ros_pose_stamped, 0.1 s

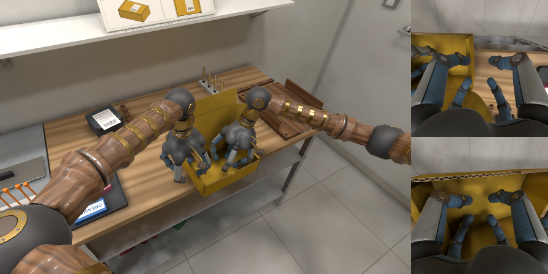R 720 -36 877, -1 35 -94, 70 68 24, 56, tips 0 -35 176, 41 0 179, 0 40 179, -36 1 177. L 710 140 949, -1 -4 -100, -73 68 -2, 64, tips 0 42 179, 42 0 179, 0 -42 179, -42 0 179. Base. Camera 263 338 1607, 60 -36 -72, -49 -87 3
right_pose: {position: {x: 0.7197, y: -0.0362, z: 0.8772}, orientation: {x: -0.370, y: -0.912, z: -0.160, w: 0.071}}
right_gripper: {position: 0.0559}
right_thumb: {thumb_x: 0.0000, thumb_y: -0.0353, thumb_z: 0.1758}
right_index: {index_x: 0.0409, index_y: -0.0001, index_z: 0.1786}
right_middle: {middle_x: 0.0004, middle_y: 0.0402, middle_z: 0.1787}
right_ring: {ring_x: -0.0362, ring_y: 0.0014, ring_z: 0.1767}
left_pose: {position: {x: 0.7104, y: 0.1398, z: 0.9488}, orientation: {x: 0.401, y: -0.916, z: 0.016, w: 0.010}}
left_gripper: {position: 0.0640}
left_thumb: {thumb_x: 0.0000, thumb_y: 0.0419, thumb_z: 0.1792}
left_index: {index_x: 0.0418, index_y: -0.0002, index_z: 0.1790}
left_middle: {middle_x: 0.0000, middle_y: -0.0417, middle_z: 0.1790}
left_ring: {ring_x: -0.0420, ring_y: 0.0000, ring_z: 0.1792}
base: {forward: 0.0000, left: 0.0000, turn_left: 0.000}

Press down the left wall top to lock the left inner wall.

right_pose: {position: {x: 0.7201, y: -0.0344, z: 0.8694}, orientation: {x: -0.369, y: -0.911, z: -0.167, w: 0.071}}
right_gripper: {position: 0.0616}
right_thumb: {thumb_x: 0.0000, thumb_y: -0.0405, thumb_z: 0.1783}
right_index: {index_x: 0.0408, index_y: -0.0001, index_z: 0.1786}
right_middle: {middle_x: 0.0004, middle_y: 0.0406, middle_z: 0.1788}
right_ring: {ring_x: -0.0408, ring_y: 0.0001, ring_z: 0.1786}
left_pose: {position: {x: 0.7113, y: 0.1400, z: 0.9361}, orientation: {x: 0.401, y: -0.916, z: 0.015, w: 0.011}}
left_gripper: {position: 0.0645}
left_thumb: {thumb_x: 0.0000, thumb_y: 0.0414, thumb_z: 0.1794}
left_index: {index_x: 0.0419, index_y: -0.0003, index_z: 0.1791}
left_middle: {middle_x: -0.0003, middle_y: -0.0427, middle_z: 0.1793}
left_ring: {ring_x: -0.0427, ring_y: 0.0003, ring_z: 0.1786}
